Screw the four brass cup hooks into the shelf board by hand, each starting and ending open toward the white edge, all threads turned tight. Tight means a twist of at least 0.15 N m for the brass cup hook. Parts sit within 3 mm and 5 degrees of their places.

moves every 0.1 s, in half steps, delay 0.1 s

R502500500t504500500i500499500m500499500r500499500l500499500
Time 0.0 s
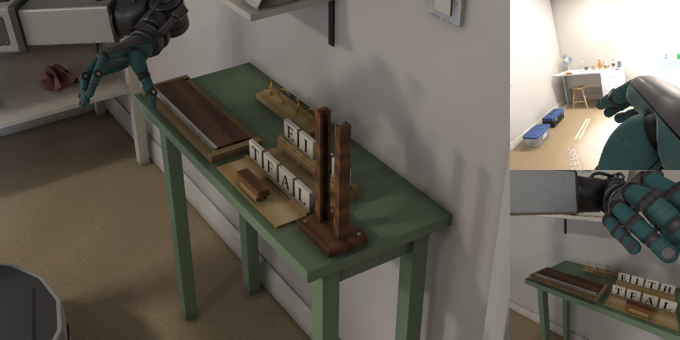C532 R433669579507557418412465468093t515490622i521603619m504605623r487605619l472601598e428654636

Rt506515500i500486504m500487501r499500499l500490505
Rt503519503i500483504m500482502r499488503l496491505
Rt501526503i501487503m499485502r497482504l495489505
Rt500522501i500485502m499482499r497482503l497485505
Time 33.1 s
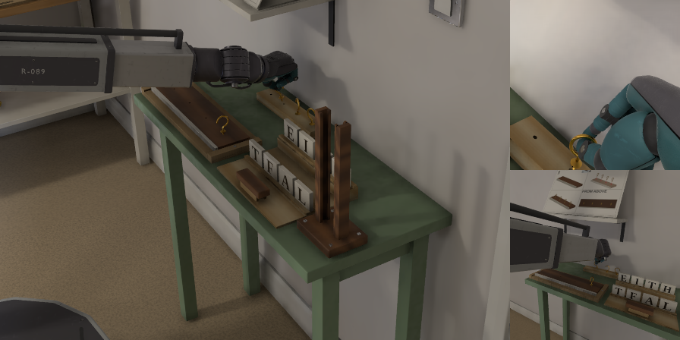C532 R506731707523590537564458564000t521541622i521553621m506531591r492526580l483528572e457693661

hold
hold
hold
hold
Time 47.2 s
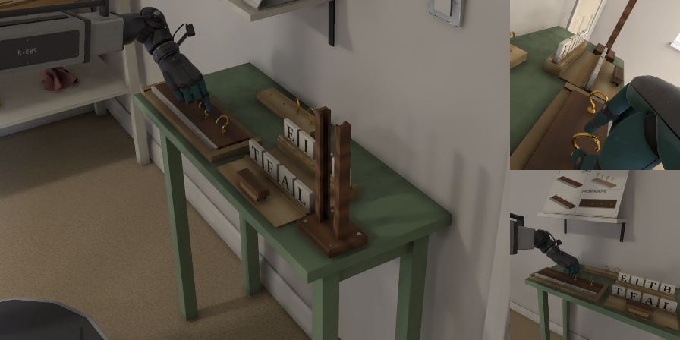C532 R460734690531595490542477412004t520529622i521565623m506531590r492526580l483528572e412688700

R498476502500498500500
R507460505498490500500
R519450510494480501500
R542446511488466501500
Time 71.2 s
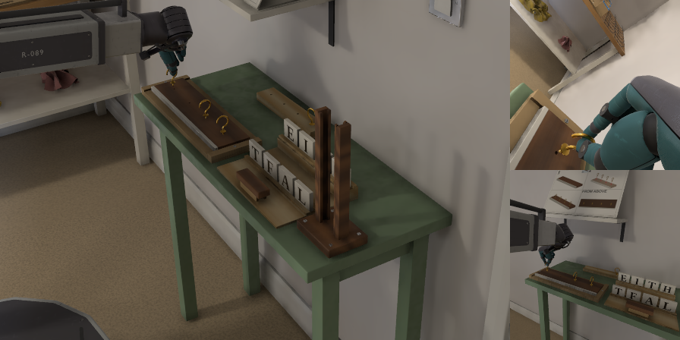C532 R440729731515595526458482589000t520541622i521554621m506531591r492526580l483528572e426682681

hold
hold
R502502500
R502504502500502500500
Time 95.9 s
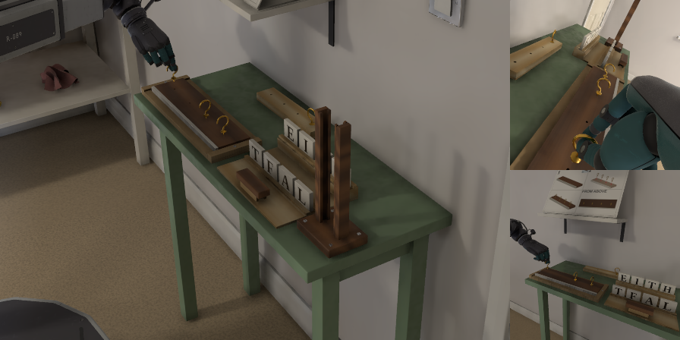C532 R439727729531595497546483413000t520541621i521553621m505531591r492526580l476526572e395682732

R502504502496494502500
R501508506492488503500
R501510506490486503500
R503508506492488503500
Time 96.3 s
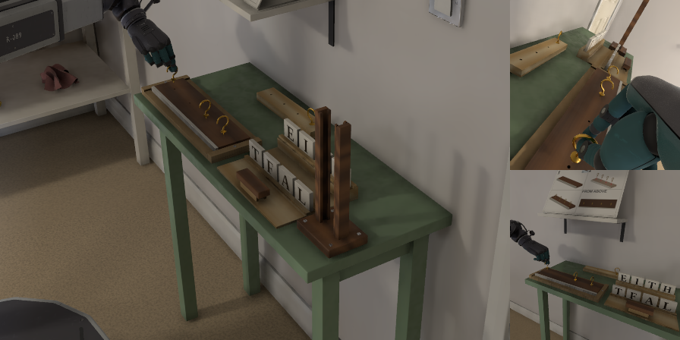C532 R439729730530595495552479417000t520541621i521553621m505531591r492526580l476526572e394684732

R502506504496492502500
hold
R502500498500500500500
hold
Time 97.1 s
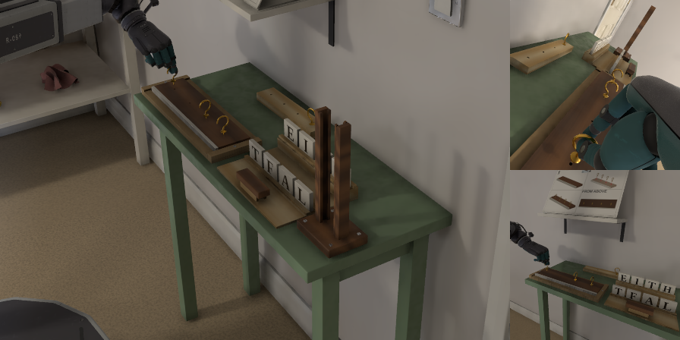C532 R439730731529595493553478418000t520541621i521553621m505531591r492526580l476526572e394685733

R503508496
R503506494
R503506494
R503508496
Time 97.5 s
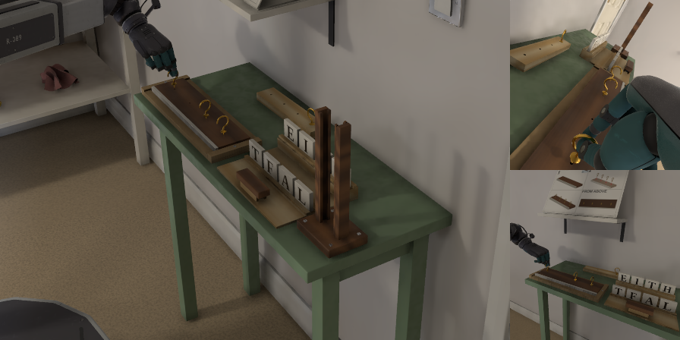C532 R439732730529595493552478417000t520541621i521553621m505531591r492526580l476526572e395686733

R502508498
R502506500
R502504500
hold
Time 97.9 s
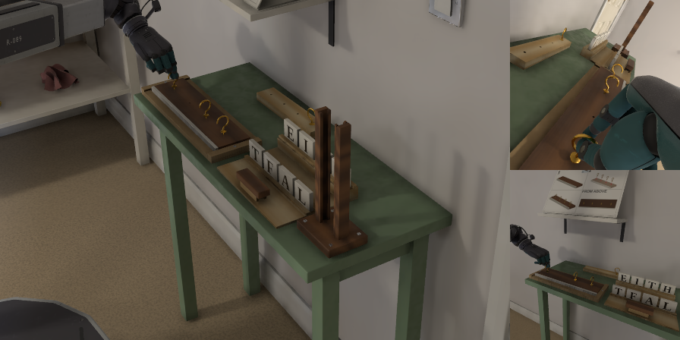C532 R439733730529595493552478417000t520541621i521553621m505531591r492526580l476526572e395688733

hold
hold
R502502500
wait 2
R502500498
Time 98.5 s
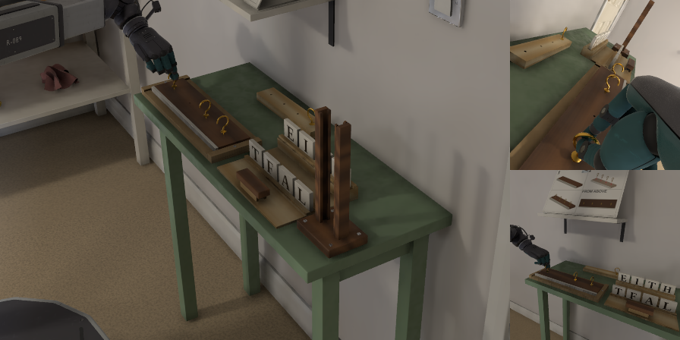C532 R439734730529595493552478417000t520541621i521553621m505531591r492526580l476526572e395688733

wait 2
Rt500492501i500509502
Rt500489501i500508502
Ri500508502
Ri500506501
hold
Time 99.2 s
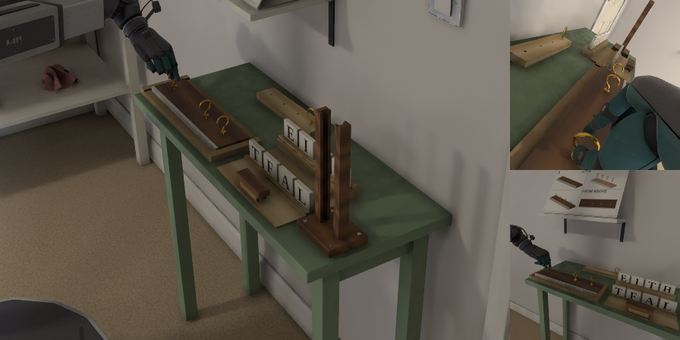C532 R439734730529595493552478417000t520531622i521561623m505530591r492526580l476526572e395688733

hold
hold
hold
hold
R500492500
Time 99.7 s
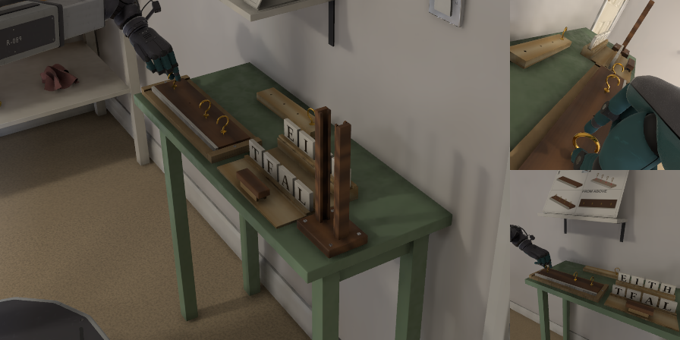C532 R439734730529595493552478417003t520530622i521565623m505530591r492526580l476526572e395688733

R500480498
R507464493500496502500
R518452484498488502500
R539442471496478502500
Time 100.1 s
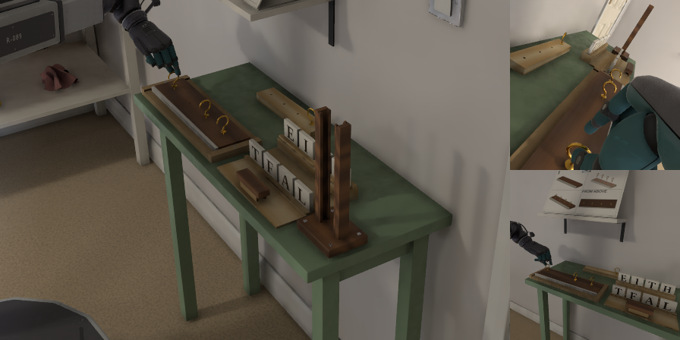C532 R440727728528596493556478420003t520530622i521565623m505530591r492526580l476526572e395682730

R560436460496468500500
R584444445494460501500
R601456435492452499500
R612472430490448497500
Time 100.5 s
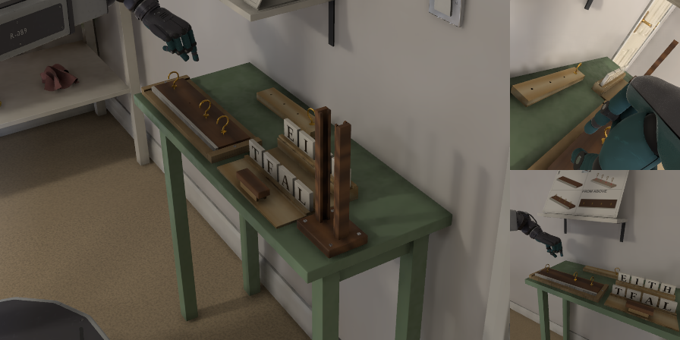C532 R457715718528596497576476440003t520530622i521565623m505530591r492526580l476526572e404672713

R614486426489448495500
R616500423489446493500
R616510423491446491500
R616516423493448489500
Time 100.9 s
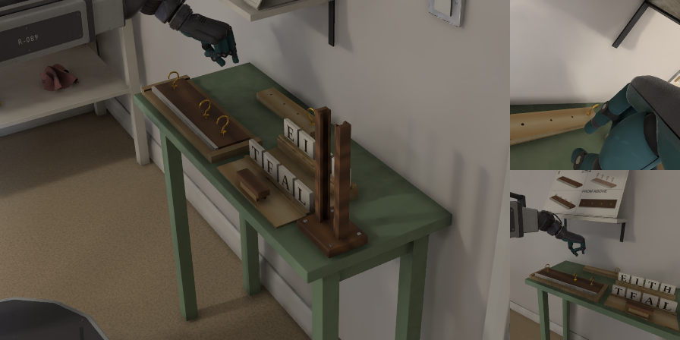C532 R481714702531595501592470476003t520530622i521565623m505530591r492526580l476526572e420673689

R616520423493448489500
R616522423492448487500
R610522424494450487500
R596518432497456488500
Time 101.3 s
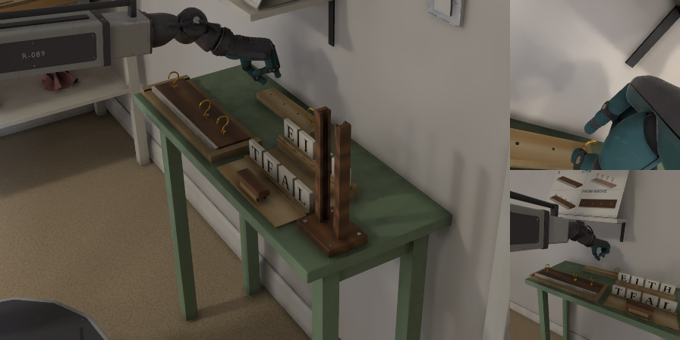C532 R505718687536593508592463514003t520530622i521565623m505530591r492526580l476526572e440679666

R581514442499464488500
R559512458501476490500
R539508473501486494500
R520504485
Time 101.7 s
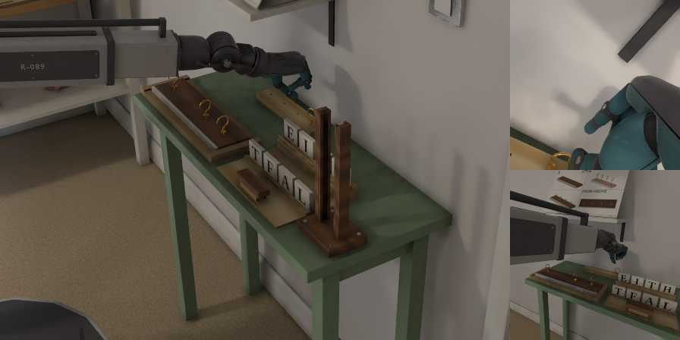C532 R518721678539591515585458532003t520530622i521565623m505530591r492526580l476526572e453683652

hold
hold
hold
R500500500500498500500
R502502500
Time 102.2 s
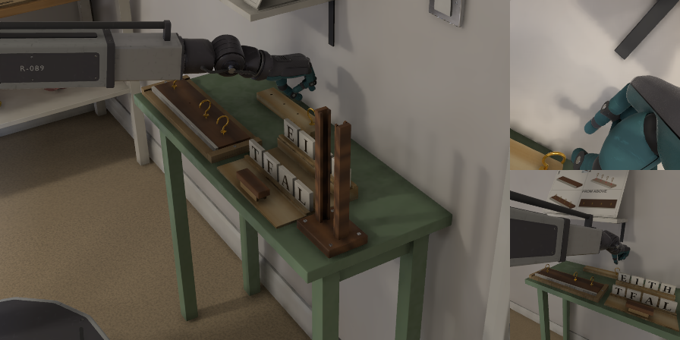C532 R519721677539591515585458533003t520530622i521565623m505530591r492526580l476526572e453683651

R506512499498494502500
R510526501497488506500
R517542504495478511500
R521552507496474513500
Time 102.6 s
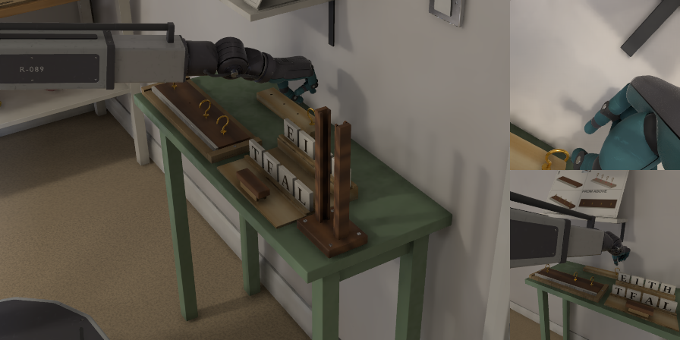C532 R520725678536592516583461539003t520530622i521565623m505530591r492526580l476526572e459686650

R519550508497478510500
R515542506497486506500
R511530505
R506518501
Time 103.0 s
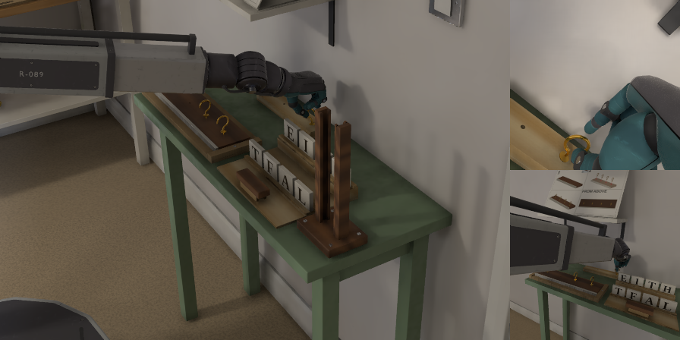C532 R524735680527595518579468552003t520530622i521565623m505530591r492526580l476526572e466692649

R502506500
hold
hold
Rt500514498i500487497
hold
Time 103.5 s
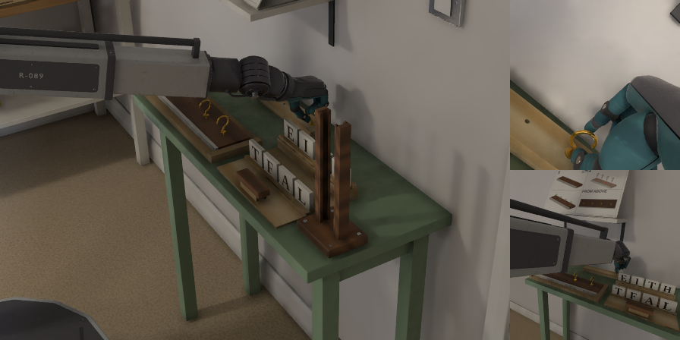C532 R524736680527595518579468552003t520530622i521565623m505530591r492526580l476526572e467693649

hold
hold
Rt500502500
hold
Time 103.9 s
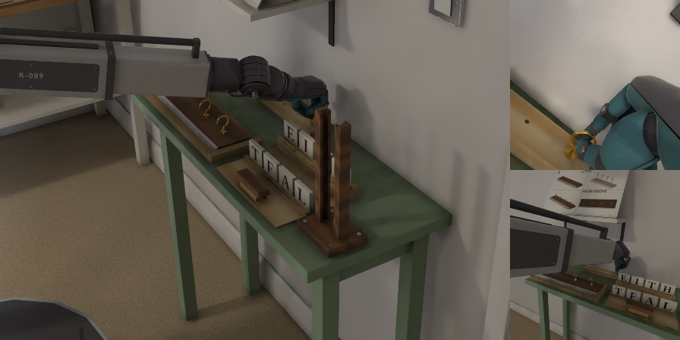C532 R524736680527595518579468552000t520541622i521554621m505531591r492526580l476526572e467693649

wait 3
R502502500
R502502502
R500502502
R500500502
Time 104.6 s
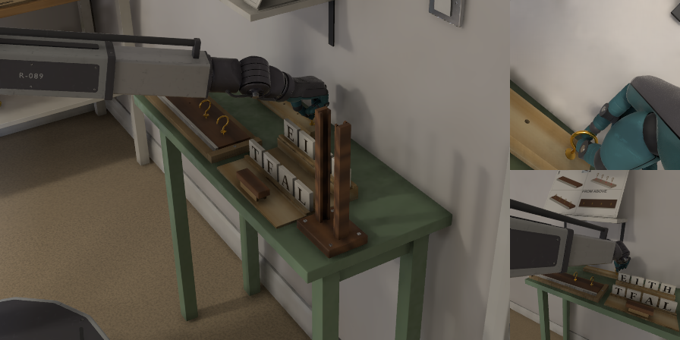C532 R524737680527595518579468552000t520541622i521554621m505531591r492526580l476526572e467693649

hold
R502498500
R502494500
R502488500
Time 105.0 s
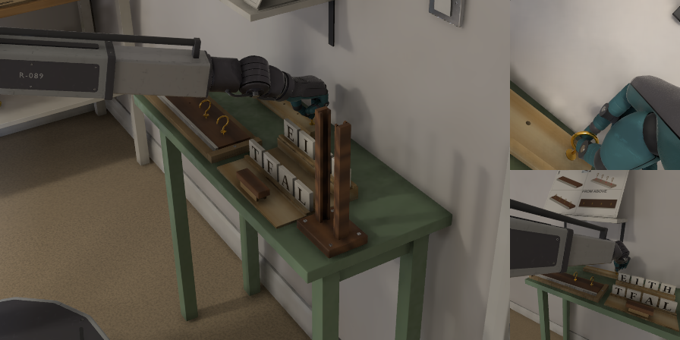C532 R524736680527595518579468552000t520541622i521554621m505531591r492526580l476526572e467692649

R500486500
R500486498
R500484498
R502484498
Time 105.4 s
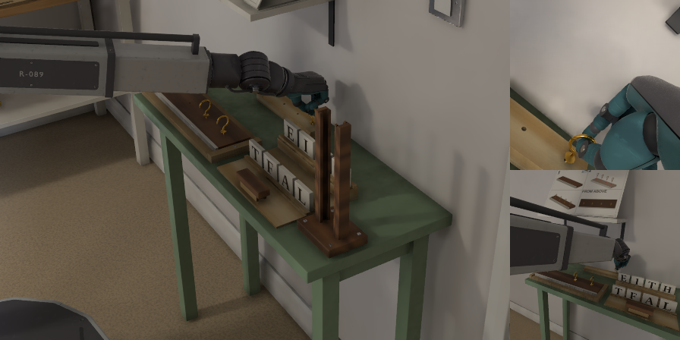C532 R524733680527595518579468552000t520541622i521554621m505531591r492526580l476526572e467690649

R502490500
hold
hold
hold
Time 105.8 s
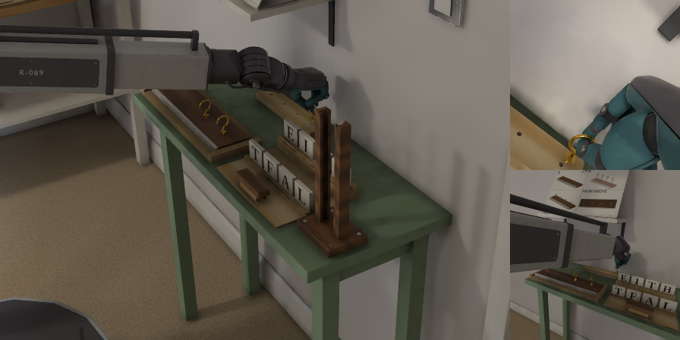C532 R524731680527595518579468552000t520541622i521554621m505531591r492526580l476526572e467689650

hold
hold
hold
R488494503500506500500
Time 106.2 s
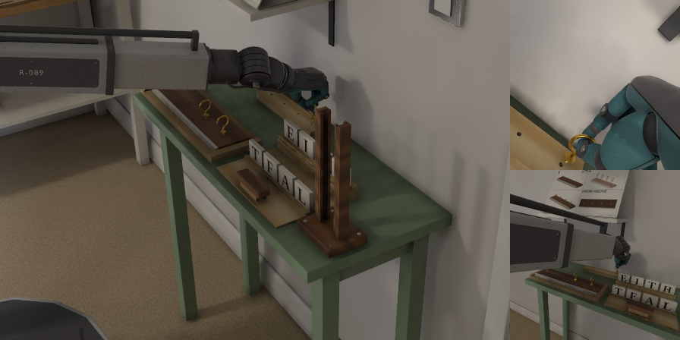C532 R524731680527595518579468552000t520541622i521554621m505531591r492526580l476526572e467689650

R475488509500516502500
R454478518500528504500
R437472528501540506500
R426468533501548506500
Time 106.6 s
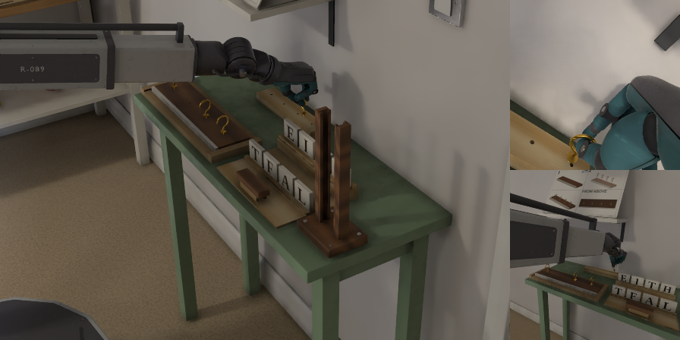C532 R515727684527595513589470535000t520541622i521554621m505531591r492526580l476526572e454684658

R422468534503554506500
R414470537503558508500
R408474540503564508500
R402478542503570506500
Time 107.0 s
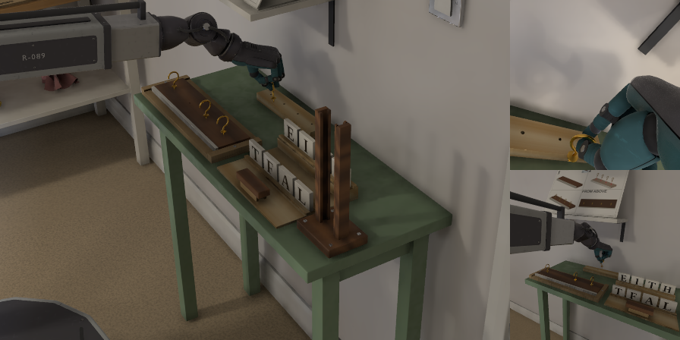C532 R496721692526596504596474494000t520541622i521554621m505531591r492526580l476526572e434677676

R402484542505572505500
R402492540505570505500
R400502540505570505500
R402512540505570505500
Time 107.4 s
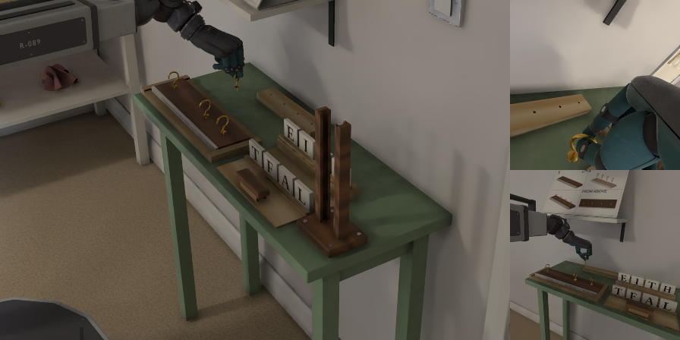C532 R475719700524597495581477445000t520541622i521554621m505531591r492526580l476526572e420675698

R406522538507570505500
R411530533506566503500
R423532528504556503500
R442528521502544504500
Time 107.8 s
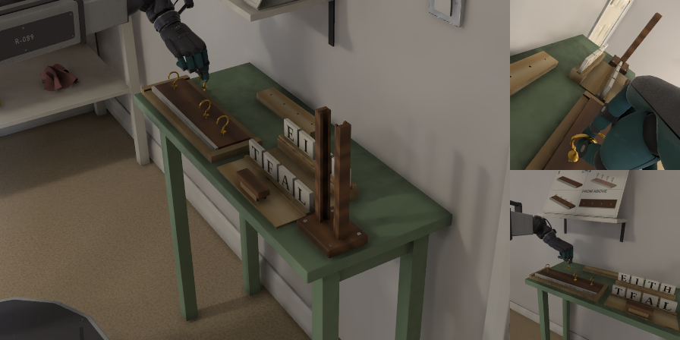C532 R456724708521597490547481414000t520541622i521554621m505531591r492526580l476526572e413678716

R462522515500530504500
R479514509500518504500
hold
hold
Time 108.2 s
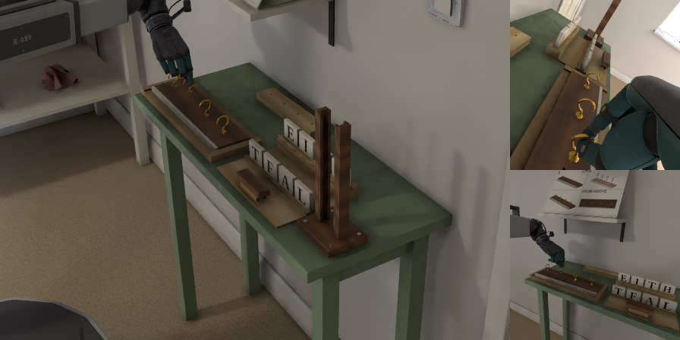C532 R450727710518598488533482407000t520541622i521554621m505531591r492526580l476526572e412680721

hold
hold
R500506500500496498500
R496512502497494494500
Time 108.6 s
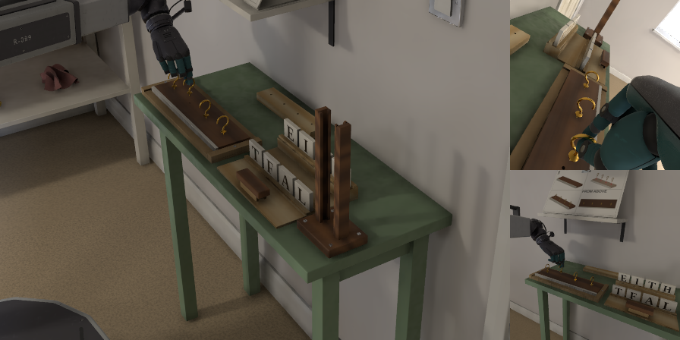C532 R450728710518598488534482408000t520541622i521554621m505531591r492526580l476526572e412681721

R495514505497494490500
R497512504499494492500
R498506502500496496500
hold
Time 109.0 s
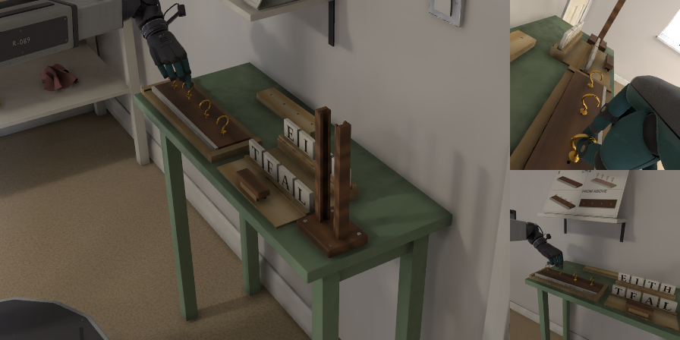C532 R449730711524596487537479410000t520541622i521554621m505531591r492526580l476526572e408684721

hold
R502500500500500500500
hold
R502500498
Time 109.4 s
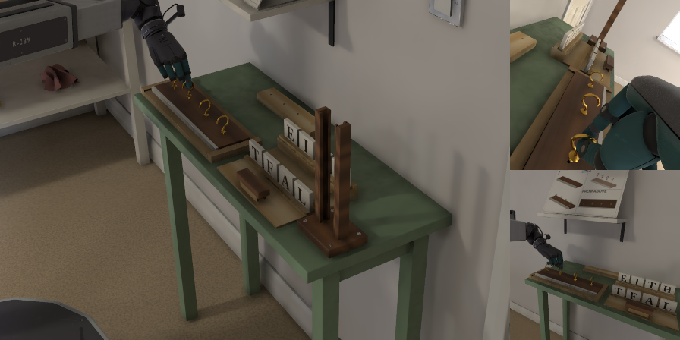C532 R449730711524596487537478410000t520541622i521554621m505531591r492526580l476526572e408684722

R503504496
R503506496500502500500
R503506496
R503506496
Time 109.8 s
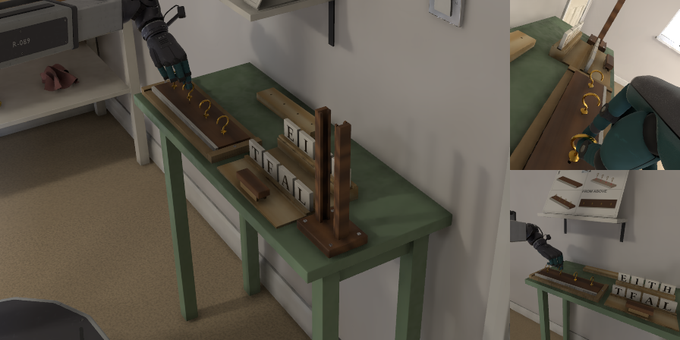C532 R449731711524596487536478409000t520541622i521554621m505531591r492526580l476526572e408685721

R503508496
R503508496
R501508496
R501506496
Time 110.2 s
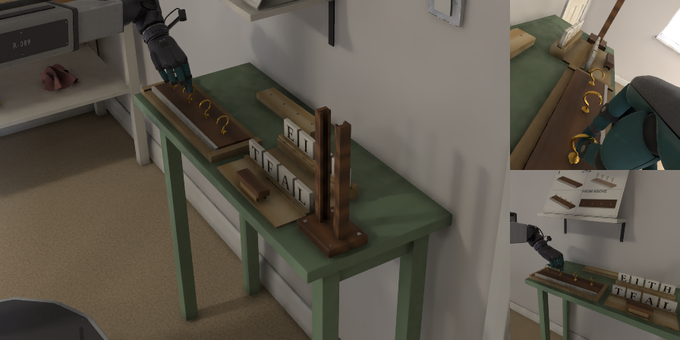C532 R449733710524596487536478409000t520540622i521554621m505531591r492526580l476526572e409687721

R502506498t500504498
R502504500t500503499
Rt500503499
R502502500
Rt500502499
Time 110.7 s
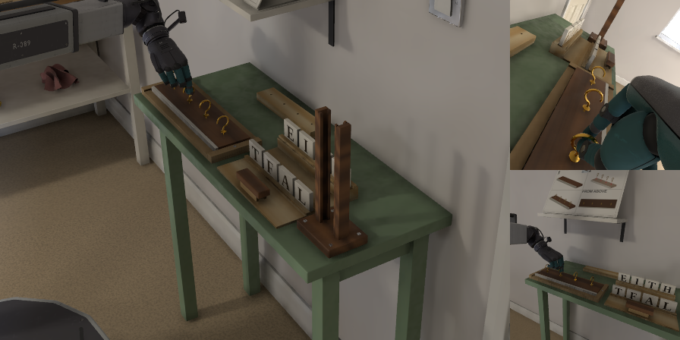C532 R449734710524596487536478409000t520541622i521554621m505531591r492526580l476526572e409688721

Rt500503499
Rt500502499
hold
Rt500488501i500511502
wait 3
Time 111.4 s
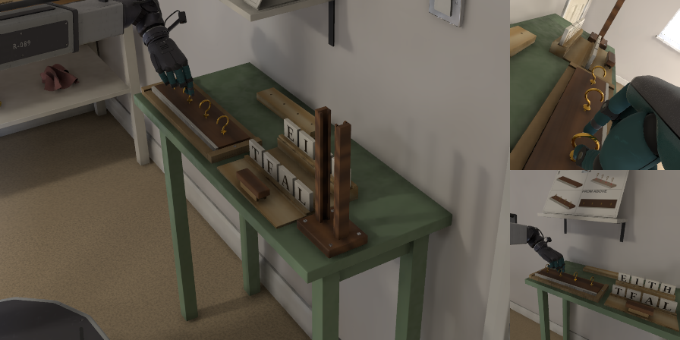C532 R449734710524596487536478409002t520531622i521564623m505530591r492526580l476526572e409688721

hold
hold
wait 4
R500490500
R496480500
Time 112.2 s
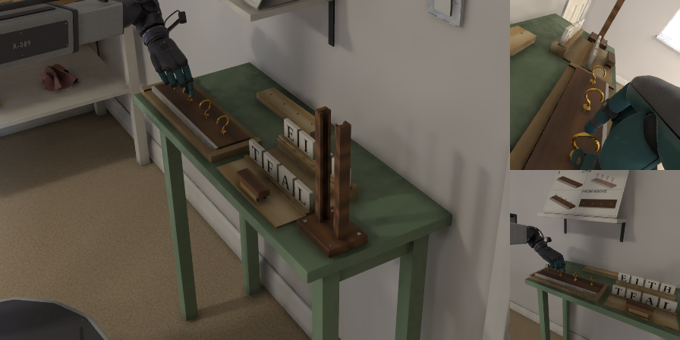C532 R449734710524596487536478409004t520529622i521565623m505530591r492526580l476526572e409687721

R492468503
R493462505
R494466503
R496476500
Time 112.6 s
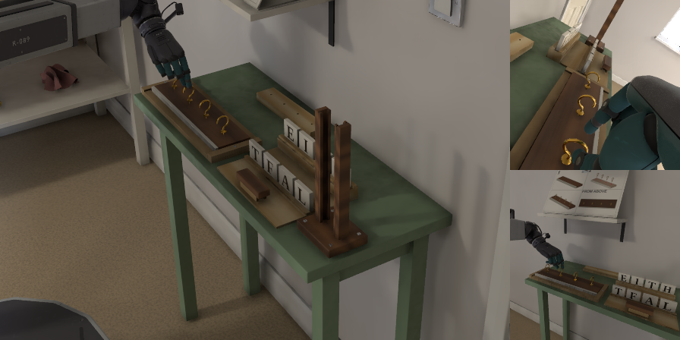C532 R447727711524596487536478409004t520529622i521565623m505530591r492526580l476526572e407681721

R498488500
hold
hold
hold
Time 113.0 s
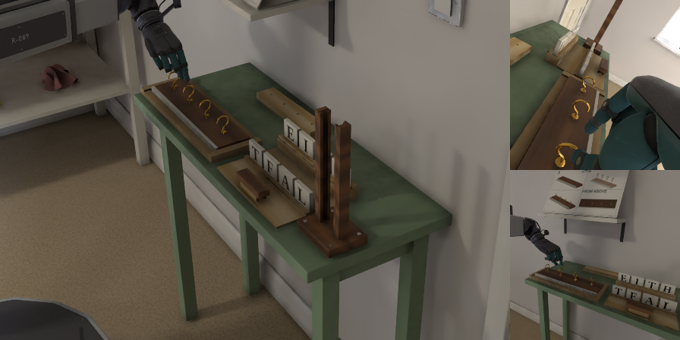C532 R447724711524596487536478409004t520529622i521565623m505530591r492526580l476526572e406680722

Rt527516496i500493493m500521510r497519514l497515511
Rt545534483i501499482m500533517r496535523l496529518
Rt545552467i501512487m500543520r497543525l496536520
Rt523552461i502526494m500538514r498535516l491535515
Rt503539469i501525500m500526509r498530509l492523508
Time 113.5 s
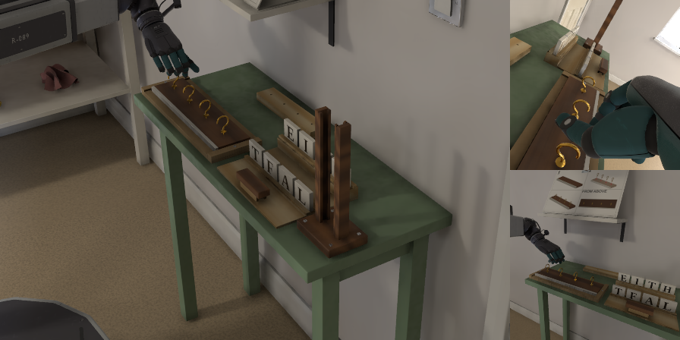C532 R447724711524596487536478409000t568566602i522568609m505566610r488562605l474557591e406680722

Rt495520485
Rt496508494m500512502r499512502l497507501
Rt497502499l498503500
Rt498501500r500502500
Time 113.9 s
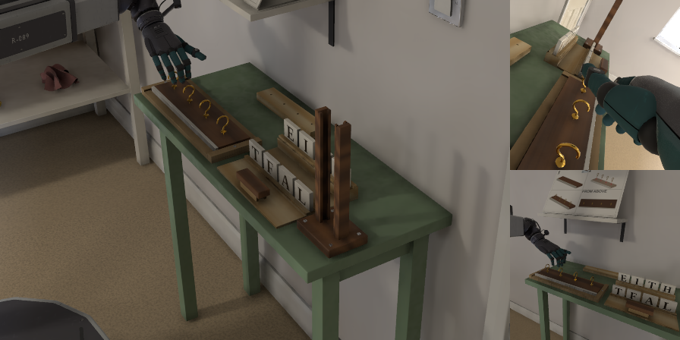C532 R447724711524596487536478409000t566595580i523588610m505589616r486586611l468575596e406680722

R502498498502496502500i500489498m500485497r501488498l501490498
R500498496504492503500i500485497r501484497l502488497
R497496494507482507500i499485497m500484496r501484496l502488497
R493494493510470513500i500496499m500496499r500496499l500497499
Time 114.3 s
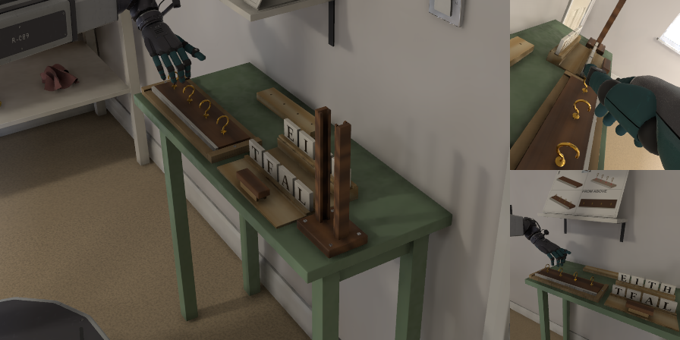C532 R446724711523597490540481411000t564596580i523577608m505578614r487575609l469567594e405678718

R491494491515460520500t499501500i500496499m500496498r500496499l500497499
R489494489515450526500t500500499m500498499r500497499l500497499
R489492489514442531500t500499500
R489490489512440531500t500499500m500499500
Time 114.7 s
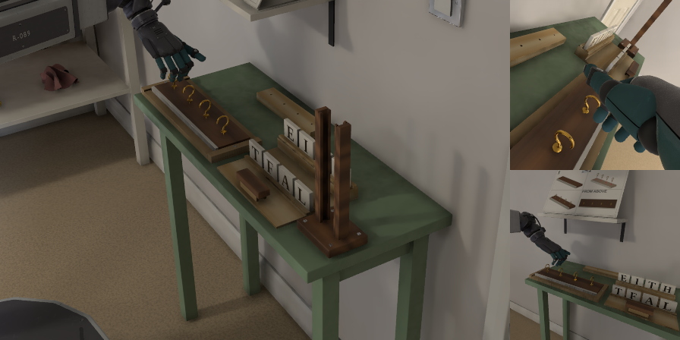C532 R443723710507600504569498428000t564596579i523572607m505574612r487569607l469562593e402671704

R491492489510438531500
R491494489506436532500
R493496491504436532500
R493498491502436532500
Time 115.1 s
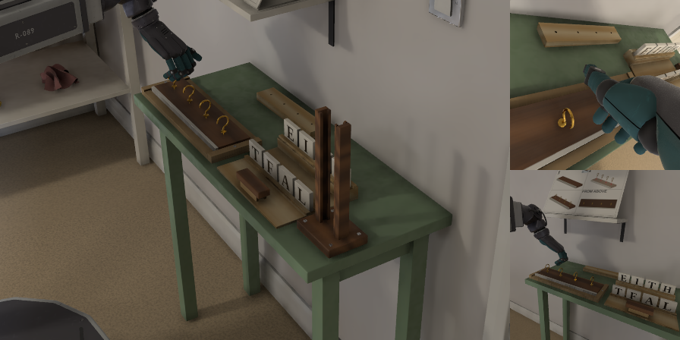C532 R440722708480598507592521467000t564595580i523571606m505573612r487568607l469561593e406666692

R497502490498436531500
R501508492495436529500
R505514495493438529500
R510518499493446525500
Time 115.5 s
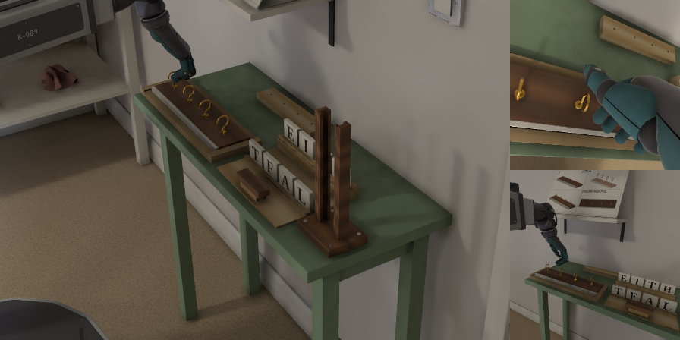C532 R438722706459591490590542511000t564595580i523571606m505573612r487568607l469561593e416665689

R514518502494456519500
R515516504496468513500
R514510502497480508500
R510506503499492504500
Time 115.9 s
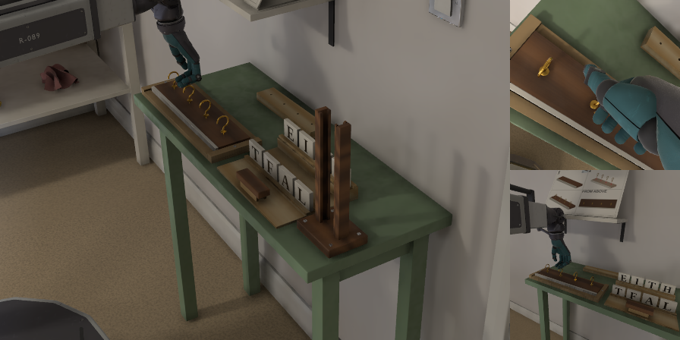C532 R440726706454584473577554534000t564595580i523571606m505573612r487568607l469561593e425668692

R508502501
hold
R502500498500500500500
hold
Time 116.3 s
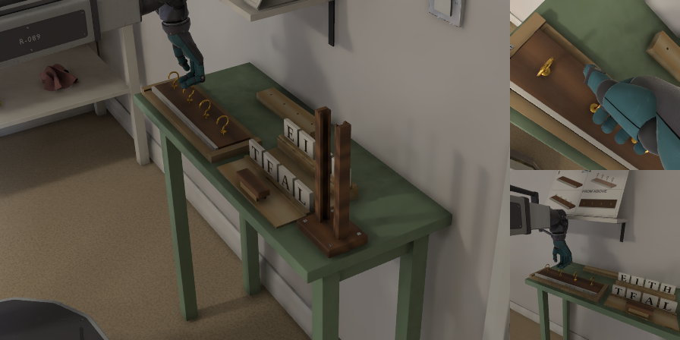C532 R441726707453584471576555536000t564595580i523571606m505573612r487568607l469561593e426668693

hold
R502512500
R502524500
R502530500
R502526500500508500500
